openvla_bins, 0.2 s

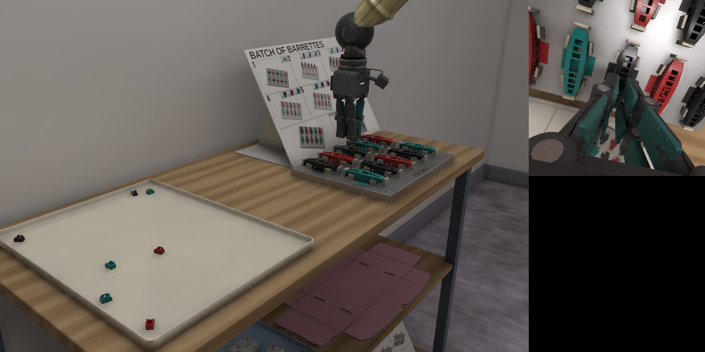R 201 -108 1221, 0 93 36, -65 28 -71, 9. Base. Camera 411, -1 -93 -35

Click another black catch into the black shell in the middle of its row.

127 134 131 128 128 128 0 128 128 128
